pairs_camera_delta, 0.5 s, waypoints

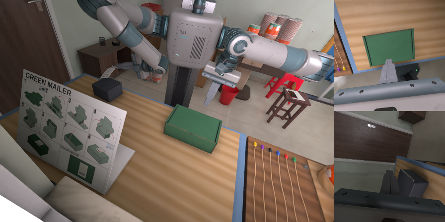R -261 -247 840, -91 -10 41, 17 80 57, 0. L 175 -38 670, -19 71 68, -89 -41 18, 0. Base. Camera 585, 13 -73 -67

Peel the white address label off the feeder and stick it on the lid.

R: position x=+114 y=+17 z=-21 rotation rx=-20.2 ry=+36.5 rz=+0.5 grip=+1 | L: position x=+0 y=-1 z=+0 rotation rx=+0.0 ry=+0.0 rz=+0.1 | base forward=+0 left=+0 turn_left=+0.0
